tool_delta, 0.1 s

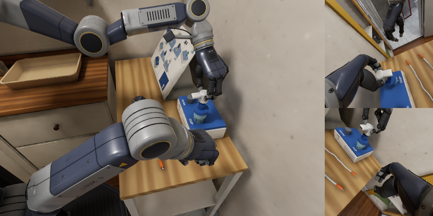R 66 398 224, 0 100 0, 87 0 50, 14, tips 15 32 124, 23 61 125, 6 61 125, -10 40 66, -21 39 59. L 130 344 425, 0 100 -1, -45 1 89, 23, tips 15 -27 124, 24 -66 125, 6 -65 125, -10 -43 56, -22 -42 51. Base. Camera 549, -1 69 72, 100 2 0

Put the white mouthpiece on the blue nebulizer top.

R500500500500500500501i500500500m500500500r500500501l500500500 L501501504499502500485t501482495i498511497m500507497r500500500l501500500 B500500500
